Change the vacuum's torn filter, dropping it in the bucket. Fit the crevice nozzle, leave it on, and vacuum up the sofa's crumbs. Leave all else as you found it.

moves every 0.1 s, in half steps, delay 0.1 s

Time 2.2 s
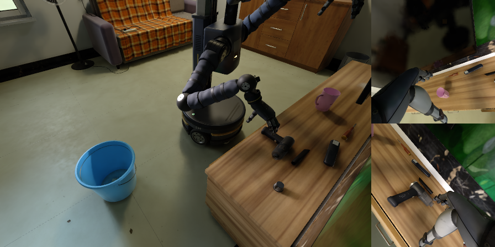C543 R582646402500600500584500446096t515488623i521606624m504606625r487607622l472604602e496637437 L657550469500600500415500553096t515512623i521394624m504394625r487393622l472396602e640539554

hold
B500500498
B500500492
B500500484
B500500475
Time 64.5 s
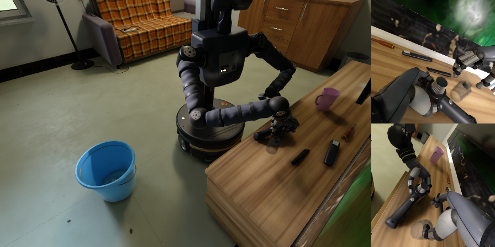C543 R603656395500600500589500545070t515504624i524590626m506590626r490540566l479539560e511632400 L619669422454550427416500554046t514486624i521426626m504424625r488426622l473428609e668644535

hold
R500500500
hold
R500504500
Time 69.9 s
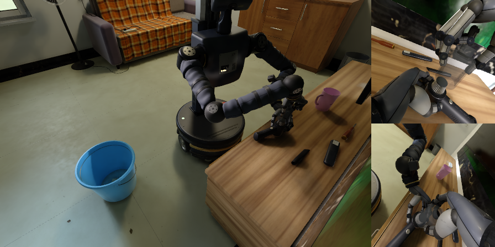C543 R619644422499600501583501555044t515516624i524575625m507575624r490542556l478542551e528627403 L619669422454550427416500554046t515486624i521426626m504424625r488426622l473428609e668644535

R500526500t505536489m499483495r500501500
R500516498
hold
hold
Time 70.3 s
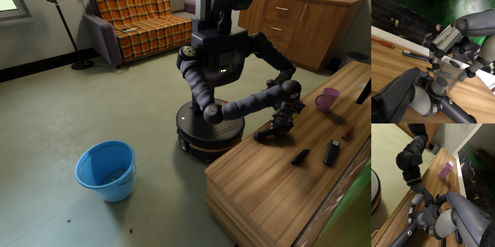C543 R619648422499600501583500555044t517516624i524575625m506575624r490543556l478542551e528629404 L619669422454550427416500554046t515486624i521426626m504424625r488426622l473428609e668644535

R500506502
R501512504t502533491i498482496m500485496
R500514502t501526494i498485497m500489497
R500514500500502500500
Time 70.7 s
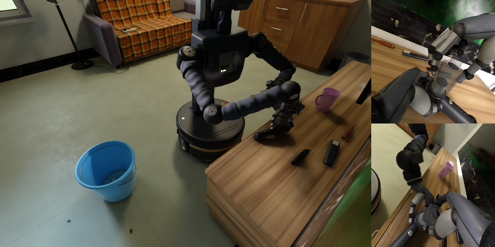C543 R619650422499600501583500555044t517516624i524575625m506575625r490543556l478542551e527630404 L619669422454550427416500554046t515486624i521426626m504424625r488426622l473428609e668644535

R500510500500514500500m500488497
R500506500498526500500t502528494i498484497
R500506500498534500500t502531492i498483496m500486496
R500506500500536500500t502535490i497481495m500484495
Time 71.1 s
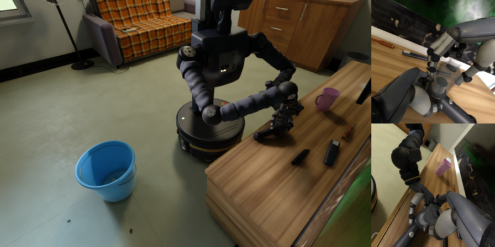C543 R619651422499600500590501544044t516515624i525575625m506575625r490543556l478542551e525632404 L619669422454550427416500554046t515486624i521426626m504424625r488426622l473428609e668644535

R500506500500534500500t503537490
R500506500500534502500
R500506500500534502500
R500506498500536500500
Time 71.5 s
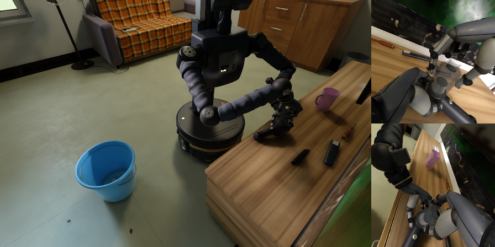C543 R619651422499600500598501519044t516515624i524574625m506575625r490543556l478542551e524633404 L619669422454550427416500554046t515486624i521426626m504424625r488426622l473428609e668644535

R500506498500536500500e496502499
R500506500500536500500
R500506500500536500500
R500504498500534500500
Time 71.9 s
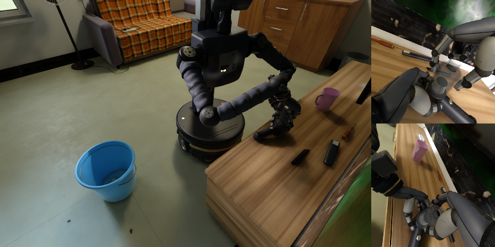C543 R619651422499600500600501493044t514515624i524574625m506575625r490543556l478542551e524633404 L619669422453550427416500554046t515486624i521426626m504424625r488426622l473428609e668644535

R500504498498534500500
R500504498498536500500
R500504498500538500500
R500504498500534500500t508536490m499483495
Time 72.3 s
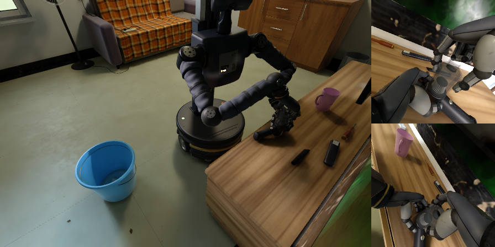C543 R619651422499600500595501468044t512516624i524574625m507576625r490543556l478542551e527634406 L619669422453550427416500554046t515486624i521426626m504424625r488426622l473428609e668644535

R500504498500522500500
Rt514536490i497482496m499481494
hold
Rt516537490
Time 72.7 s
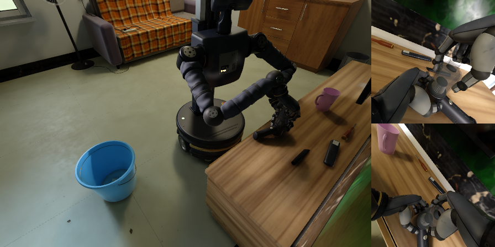C543 R619651423500600500590501457043t509516624i525573625m507576625r490543556l478542551e528635406 L619669422452550428416500555046t514486624i521425626m504424626r488426622l473428609e668643535

R499504496500502502500
R499502496500490502500t516537489m498481494
R499498496500482500500t513529494i497487497m498486496
R500498498500488500500t503510499i499495499m500495499
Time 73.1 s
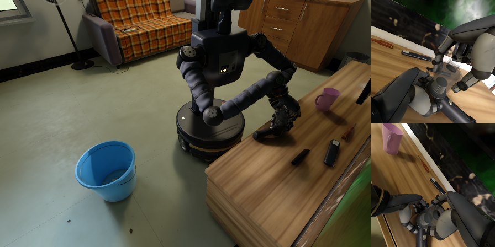C543 R619651422499600500594501466044t513515624i525573625m507575625r490543556l478542551e527634406 L619669422452550428416500555046t514486624i521425626m504424626r488426622l473428609e668643535

Rt497500500i500501500m501501500
Rt496498499i500502500m501503500
Rt498497499i500503500m500503500
R500500498500500500500t499496500i500503500m500504500
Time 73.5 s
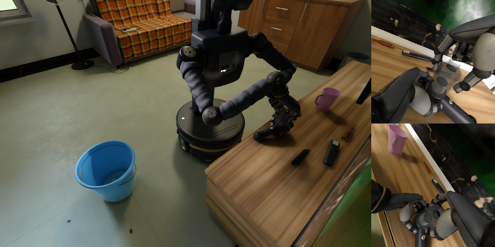C543 R619651422499600500594501467051t510512624i525577626m507579625r490543556l478542551e527634406 L619669422453550427416500554046t515486624i521426626m504424625r488426622l473428609e668644535

Rt502491500i499512500m500510500r500498503l500499504
Rt504494501i499510500m499507501r500497504l500499503
Rt504497500m499504500r500499505l501498506
Rt503501500i499501499r500499503l500500503
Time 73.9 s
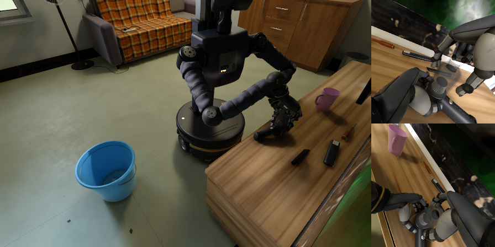C543 R619651422499600500594501467066t513506624i525587626m507587625r490541560l478540554e526634405 L619669422454550427416500554046t515486624i521426626m504424625r488426622l473428609e668644535

R500494502i499500500l500500503
R500466502r500500502l500500502
R500438498r500500502
R503434487498506500500
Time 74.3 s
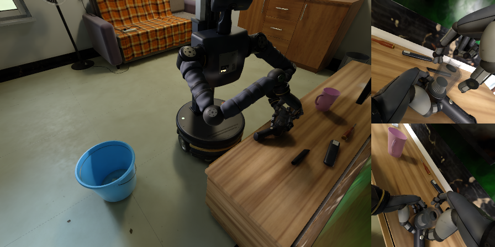C543 R619644422499600500594501467064t514507624i524587626m507586625r490541563l478540558e528630405 L619669422454550427416500554046t515486624i521426626m504424625r488426622l473428609e668644535

R509444471498512500500r500500502l500500501
R516464450498520500500r500500502
R520484431498528500500
R523502420498532500500r500500502l501499501
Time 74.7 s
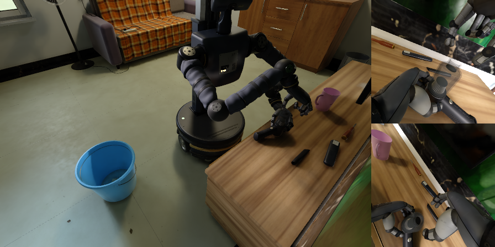C543 R622636411498600499588501453064t514507624i524587626m507586625r490541565l478540559e532624403 L619669422454550427416500554046t515486624i521426626m504424625r488426622l473428609e668644535

R523516420496534501500t501503500i500497500m500498500e513484501
R522536424496532501500t501510500m500496500r499500500e511494503
R520554431496528501500t501504500m500497500r499500500e510508508
R518572440496526501500t500503500i500496500m500496500e507520511
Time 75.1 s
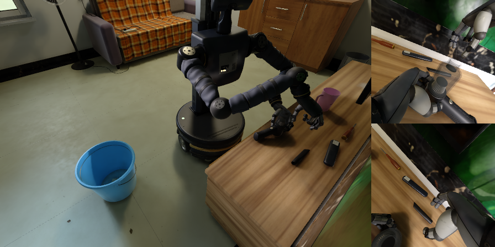C543 R627643395496600498575501433055t515513624i524584626m506583625r490540566l479539560e535622404 L619669422454550427416500554046t515486624i521426626m504424625r488426622l473428609e668644535

R517586446496524501500t500508500i500495500m500496500r500500499l500500499
R515592447496522501500t500502500i500497500m500497500r501500500l500501500
R513588451498518499500l501500500
R508556473498512499500t501512498i500492499m500493499r500500499l500500499
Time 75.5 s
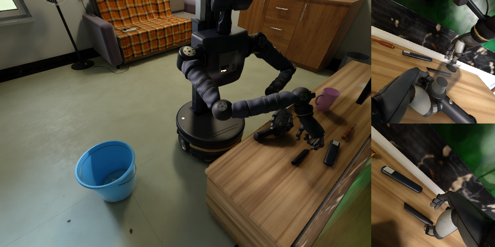C543 R631662383495600497563501422049t515516624i524580626m506580625r490540566l479539559e538628408 L619669422454550427416500554046t515486624i521426626m504424625r488426622l473428609e668644535

Rt500501500i500497500m500497500r500500501l500499500
Rt500511499i500494499m500495499r500500499l500500499
R500500500t499494501i500502500m500501501r500500501l500500501
Ri500501500
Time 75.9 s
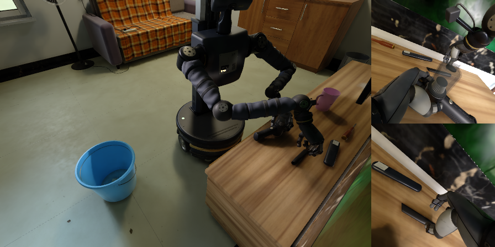C543 R631664382495600496561500421038t515522624i524575625m506575625r490540566l479539559e538629409 L619669422454550427416500554046t515486624i521426626m504424625r488426622l473428609e668644535

R500506500m500502501
R500532500500498500500
R500558500
R500554500
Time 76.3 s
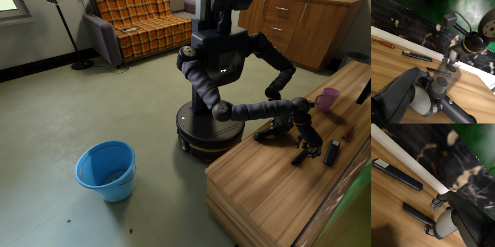C543 R631671381495600496561500421044t515517624i524577625m506577625r490540566l478539560e538632410 L619669422454550427416500554046t515486624i521426626m504424625r488426622l473428609e668644535

R500538500
R500530500
R500528500
R500516500
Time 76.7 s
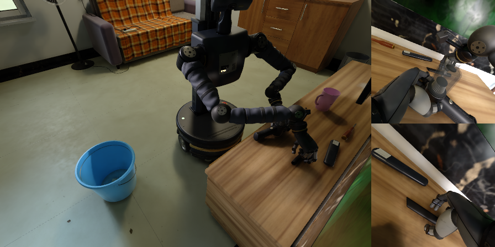C543 R631678381495600496561500421044t515517624i524577625m506577625r490540566l478539560e537635412 L619669422454550427416500554046t515486624i521426626m504424625r488426622l473428609e668644535

hold
hold
Rt500506500i500495500m500495500
hold
Rm500495500 Lt501463490i498521495m501511497
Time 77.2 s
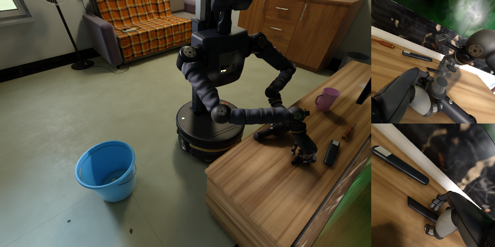C543 R631679381496600496561500421040t515519624i524574625m506574626r490540566l478539560e537636412 L619669422454550427416500554046t515486624i521426626m504424625r488426622l473428609e668644535

Rt500504500i500495500m500495500
Rt500504500m500495500
Rt500504500i500496500m500494500
Rt500504500i500495500m500494500
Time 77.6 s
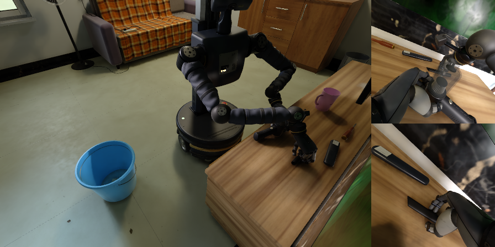C543 R631679381496600496561500421029t515525624i524569625m506568626r490540566l478539560e537636412 L619669422454550427416500554046t515486624i520426626m504424625r487426622l473428609e668644535

Rt500504500m500494500
Rt500504500i500495500m500494500
Rt500505500i500495500m500494500
Rt500499500i500495500m500500499
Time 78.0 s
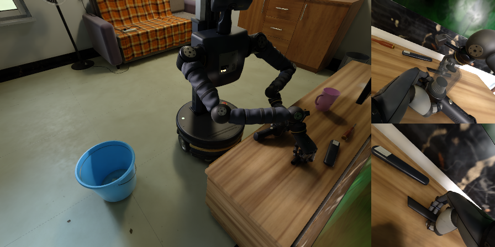C543 R631679381496600496561500421020t515528625i524564625m507562626r490540566l478539560e537636412 L619669422454550427416500554046t515486624i520426626m504424625r487426622l473428609e668644535

Ri500495500
Rt501511497i499496499m499493497r500500499l501500499
Rt502523493i499493497m499488496r500500497l501500497
Rt503530490i498490496m499486495
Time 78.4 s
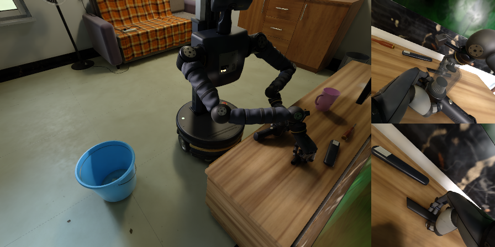C543 R631679381496600496561500421018t515527625i524561626m506561625r490540566l479539559e537636412 L619669422454550427416500554046t515486624i520426626m504424625r487426622l473428609e668644535

Rt503528490r500500497
Ri498489496r500500497l501500497
Rm500486494
Rr500500497
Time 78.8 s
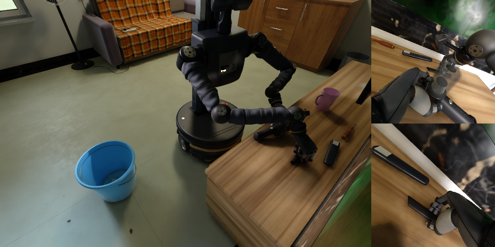C543 R631679381495600496561500421017t515530624i524562625m506561626r490540562l479539556e537636412 L619669422454550427416500554046t515486624i520426626m504424625r487426622l473428609e668644535

Ri498488496r500500497l500500498
hold
R500488502
R499466504503498495500t502526491r499501498l500501498e493486487
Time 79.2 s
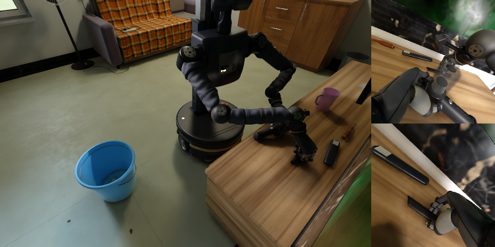C543 R631678382495600496561500421017t516530624i523562625m507561626r491540559l479539553e537635412 L619669422454550427416500554046t515486624i520426626m504424625r487426622l473428609e668644535

R497448505504498493500
R495444505502500493500
R496442509503500489500
R494440510506498484500m498485493r500501499l500501499
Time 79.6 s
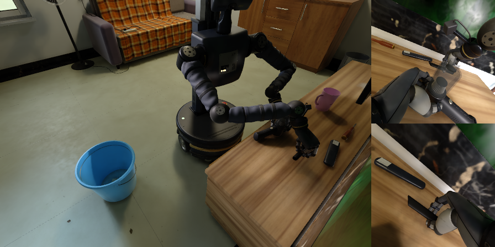C543 R630668383501600498562498422017t516530624i523562625m507561626r490541557l479540552e534633408 L619669422454550427416500554046t515486624i520426626m504424625r487426622l473428609e668644535

R490438511509496479500
R491434515512496472500
R489434515513496468500r500502499l500501500e459506486
R489434515514496467500
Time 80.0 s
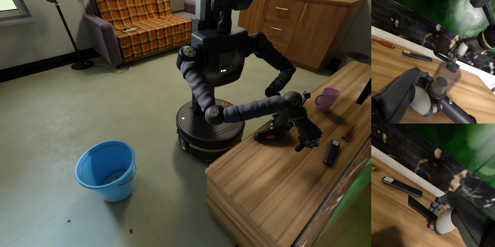C543 R629653386519598506563492423017t516529624i523562625m506561626r490541556l478541551e526634405 L619669422454550427416500554046t515486624i520426626m504424625r487426622l473428609e668644535

R490436517514496467500
R489440521514496467500
R486446526514496466500
R486450528514496466500
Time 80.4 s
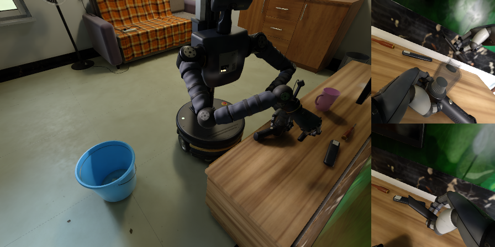C543 R628639391543589516562484423017t516529624i523562625m506561626r490543556l478542551e518638405 L619669422454550427416500554046t515486624i520426626m504424625r487426622l473428609e668644535

R486458533513496468500
R486464536513496468500
R485470539514496466500t501526491i499489496
R482474544514496466500
